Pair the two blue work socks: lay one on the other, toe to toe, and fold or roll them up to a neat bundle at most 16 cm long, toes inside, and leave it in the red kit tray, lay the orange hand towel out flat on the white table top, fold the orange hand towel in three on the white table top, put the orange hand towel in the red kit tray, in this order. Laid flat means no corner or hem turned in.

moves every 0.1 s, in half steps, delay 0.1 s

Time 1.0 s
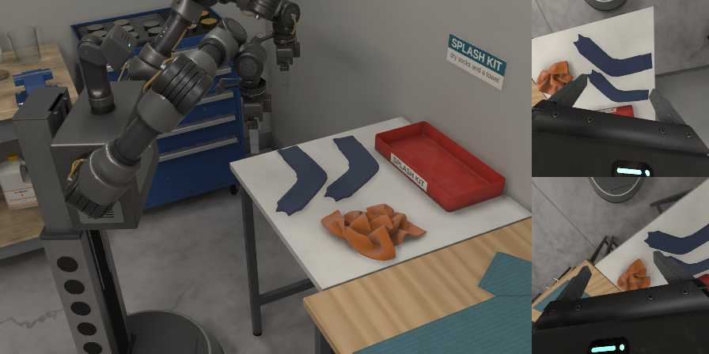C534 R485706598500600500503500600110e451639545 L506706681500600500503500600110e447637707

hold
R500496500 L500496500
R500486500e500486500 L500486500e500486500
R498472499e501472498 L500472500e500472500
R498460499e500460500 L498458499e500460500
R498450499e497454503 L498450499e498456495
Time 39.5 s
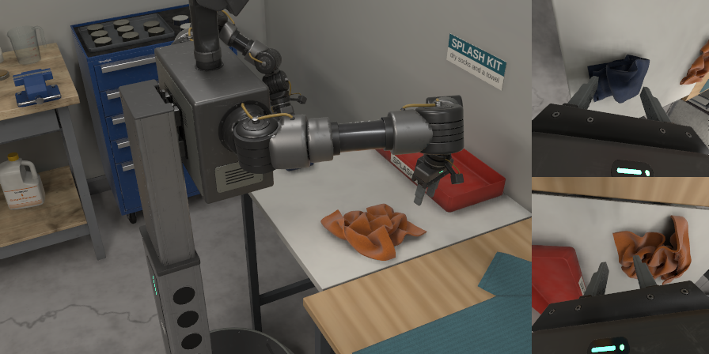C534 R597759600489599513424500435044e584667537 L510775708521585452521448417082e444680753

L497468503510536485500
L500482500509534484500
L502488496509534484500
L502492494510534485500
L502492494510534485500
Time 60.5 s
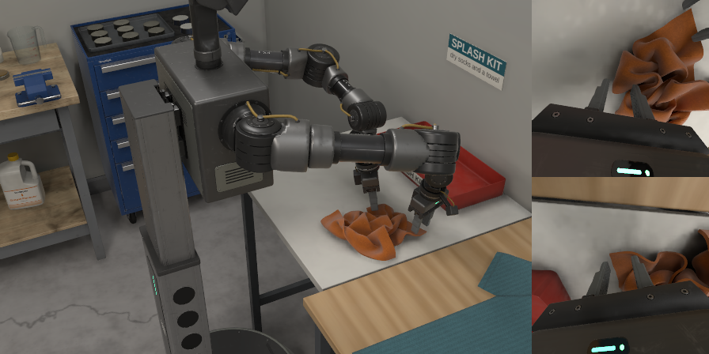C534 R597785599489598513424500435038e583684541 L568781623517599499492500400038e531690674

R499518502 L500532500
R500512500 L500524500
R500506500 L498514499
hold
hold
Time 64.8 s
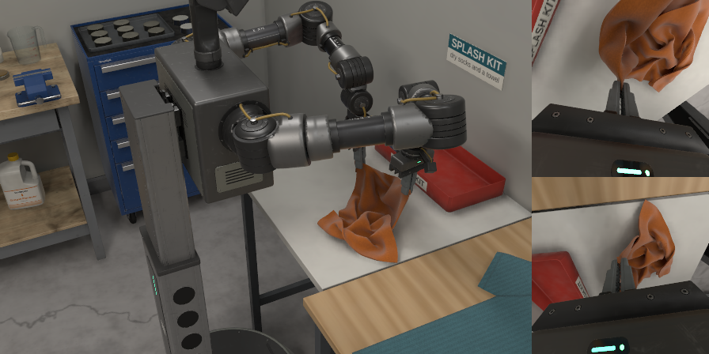C534 R583748595497600506414500449004e583658534 L557751635507600497434503425004e528660689

R463418491494512500500e478416502 L469432535504540506500e473430524
R461416491494510498500e475424503 L468432532503538508500
R457416489494510500500e469418502 L466430531503536508500
R451416493492508503500e466418504 L455424525501528509500
R441416496492506510500e466430504 L445422519497520512500
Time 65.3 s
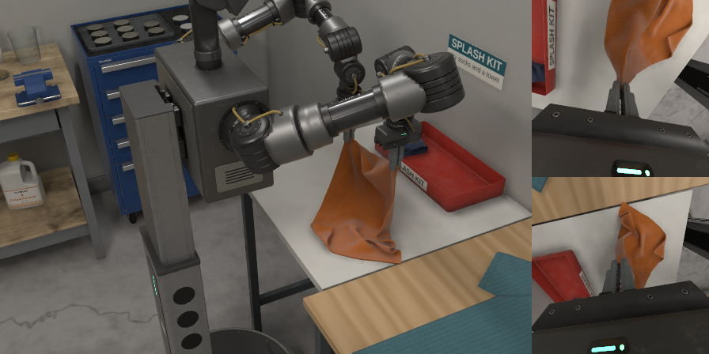C534 R573726593499600502409500458004e577636534 L549733644501600499413500452004e521642695

R432414498492502514500e469440502 L433418512495512517500e452428522
R426412500492500519500 L426414507492504519500e446424521
R423412499492500520500e460436503 L421410503492500520500
R423412499492500520500e454434503 L421412503492500520500
R422410501492500520500e456442502 L420412504492500520500
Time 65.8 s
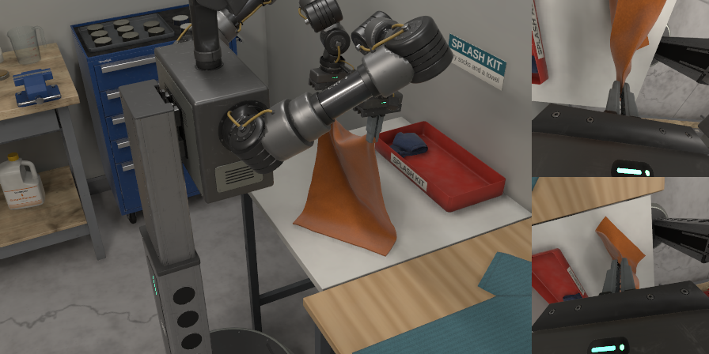C534 R556704592488599495409487460004e568619534 L532711647488599495409487460004e508625702

R421410503491500522500e462454502 L420412504492500520500
R420416500491500522500 L420416500491500522500
R418422495491500522500 L418422495490500524500
R414438484489500526500 L414438484489498526500
R407456473489500528500 L407456473489498528500
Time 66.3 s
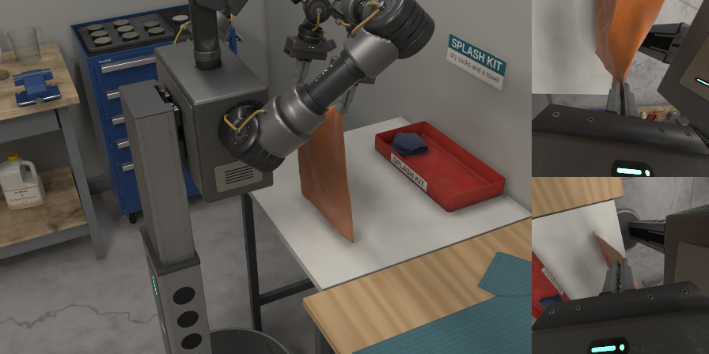C534 R536682591472595488413470462004e558607533 L511690648472595487413469463004e494615710

R401474466487500532500e525530480 L402474465487500532500
R400486459486500533500e541550478 L402488460486500533500
R408498461487498532500e552566482 L409500459487500532500
R419510465490500530500e551574491 L420510463489498528500
R443532475492500525500e547570502 L441532474491498522500
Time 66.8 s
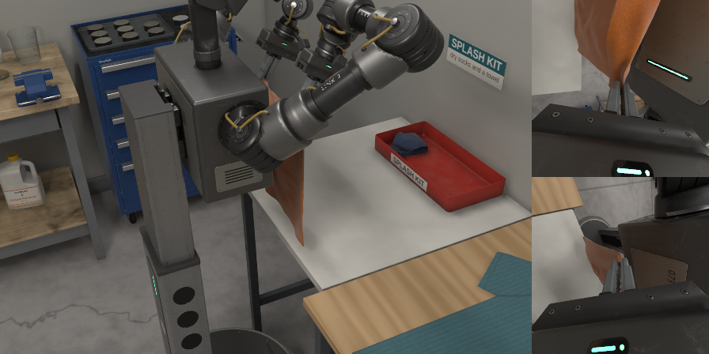C534 R512676582451585478422447467004e564615529 L487683639451584479423446467004e494624718

R467552486495500517500 L466552484491498516500
R484568496495500511500 L484568491494500510500e534554501
R496570500497500507500 L496570498497500507500e529546497
R500554500 L500556500
R498538499 L501538498
